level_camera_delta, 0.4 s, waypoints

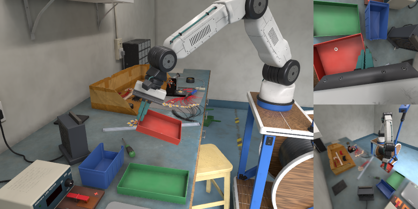R -61 347 741, -35 93 -13, -94 -35 5, 1. Camera 538, 0 37 93, 100 0 0

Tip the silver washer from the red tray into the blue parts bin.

R423464472517489528499
